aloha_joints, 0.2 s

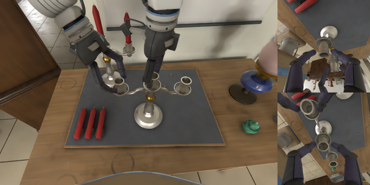R joints 141 -4 -115 92 -58 47 -147, 354 -45 257, 0 0 -100, 91 -42 0, 42, tips 0 -30 146, 0 29 147. L joints 117 23 -98 100 -60 37 -23, 354 58 235, -18 -43 -88, 92 -38 0, 42, tips 0 30 146, 0 -29 146. Torso joints 449. Base. Head -1 54. Camera 100 0 529, 59 -1 -81, -1 -100 0
[2.045, 0.402, -1.710, 1.741, -1.055, 0.648, -0.401, 0.34, 0.000, 0.030, 0.146, 0.000, -0.029, 0.146, 2.453, -0.064, -2.009, 1.609, -1.019, 0.819, -2.560, 0.33, 0.000, -0.030, 0.146, 0.000, 0.029, 0.147, 0.449, 0.000, 0.000, 0.000, -0.012, 0.937]

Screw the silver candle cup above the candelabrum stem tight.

[2.044, 0.401, -1.711, 1.739, -1.054, 0.648, -0.402, 0.32, 0.000, 0.028, 0.146, 0.000, -0.027, 0.146, 2.453, -0.064, -2.009, 1.609, -1.019, 0.820, -2.560, 0.31, 0.000, -0.027, 0.146, 0.000, 0.026, 0.147, 0.449, 0.000, 0.000, 0.000, -0.012, 0.937]
